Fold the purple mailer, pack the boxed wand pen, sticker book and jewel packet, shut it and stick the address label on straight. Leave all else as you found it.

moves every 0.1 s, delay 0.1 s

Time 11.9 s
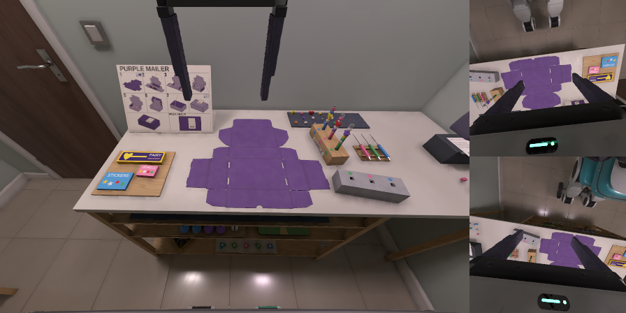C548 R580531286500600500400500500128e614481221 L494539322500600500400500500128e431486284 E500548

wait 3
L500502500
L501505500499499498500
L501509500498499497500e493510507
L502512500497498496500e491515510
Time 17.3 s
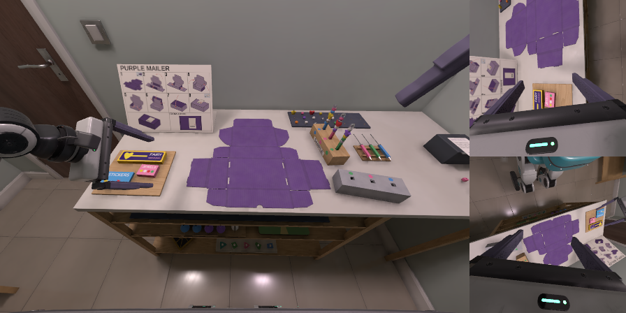C548 R564535296456588515423454544128e622491217 L436595329536581547510546412128e367562241 E500548

R474489525493529534500
R477484528489531536500
R481481532485531539500
R486479535482531542500
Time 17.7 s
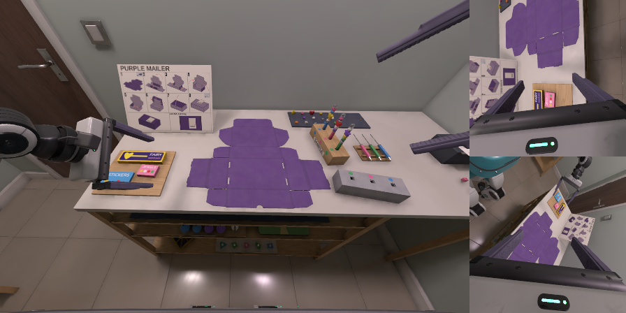C548 R553530307427560532481437575128e627501215 L436595329536581547510546412128e367562241 E500548

R494480537478531545500e513530500
R502482538474530547500e513532502
R508488540470529548500e512532504
R513497541467528549500e510530506
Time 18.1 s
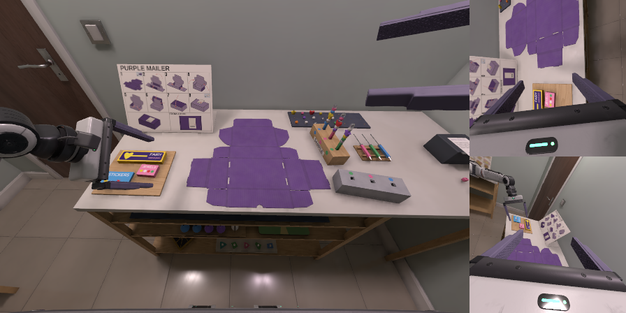C548 R552522323419521554551480584128e633513216 L436595329536581547510546412128e367562241 E500548

R517509540465526550500e508530509
R519522538463524550500e507530512
R518536534460523550500e505528515
R514548529459523548500e504526517
